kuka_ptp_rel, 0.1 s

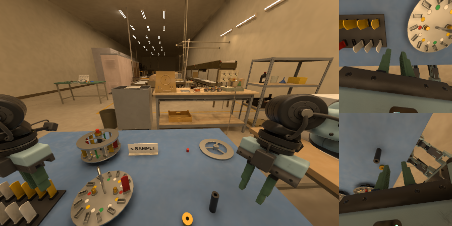R joints 135 57 -83 117 -62 94 -56, 413 -217 155, -12 24 -96, -87 -49 -1, 28. L joints 146 64 -98 109 -75 100 32, 464 340 144, -1 -1 -100, -24 -97 1, 22. Torso joints 343. Base. Camera 228 -4 434, 94 -4 -35, -5 -100 0

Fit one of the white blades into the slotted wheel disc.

L: PTP_REL {A1 -0.77, A2 2.50, A3 -0.33, A4 0.29, A5 -1.42, A6 -0.30, A7 1.72}
